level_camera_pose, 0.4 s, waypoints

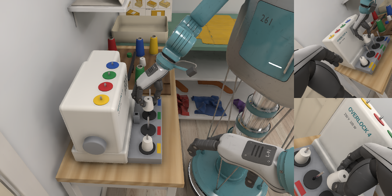R 4 465 506, 1 100 1, -96 1 -29, 25, tips 14 27 124, 21 66 125, 4 68 125. L 148 370 214, -8 96 26, 82 21 -53, 96, tips 15 12 123, 21 -106 124, 4 -106 125. Base. Camera 624, 0 66 75, 100 0 0
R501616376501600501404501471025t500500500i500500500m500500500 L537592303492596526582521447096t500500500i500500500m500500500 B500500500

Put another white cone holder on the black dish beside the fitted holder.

R501617369501600500404501471010t502519494i499488497m500494498
